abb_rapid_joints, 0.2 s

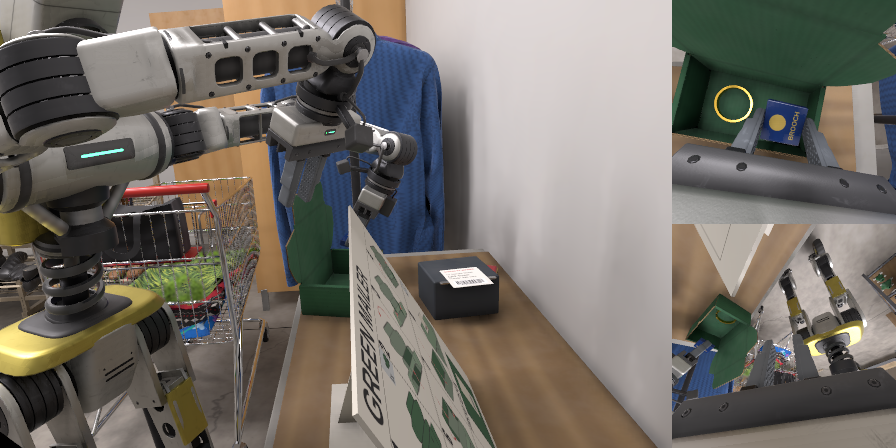R joints 106 1 -93 58 133 -103 -101, 411 53 291, -45 14 -88, -29 -96 0, 24. L joints 101 72 -114 95 -72 100 -148, 331 396 119, -46 -10 -88, -20 98 -1, 49. Torso joints 463. Base. Camera 755 -496 423, -45 85 -27, 89 44 -7
T_ROB_R: MoveAbsJ [106.0,0.9,-92.6,58.1,132.8,-102.9,-100.6], vmax, fine, tool0;
T_ROB_R: g_MoveTo 23.5;
T_ROB_L: MoveAbsJ [101.2,72.2,-114.0,94.7,-72.4,100.0,-147.6], vmax, fine, tool0;
T_ROB_L: g_MoveTo 48.6;
Set_torso [462.9];
Set_base [0.0,0.0,0.0];

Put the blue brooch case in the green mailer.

T_ROB_L: MoveAbsJ [98.9,72.9,-114.6,95.8,-73.6,97.2,-147.7], vmax, fine, tool0;
T_ROB_L: g_MoveTo 44.8;
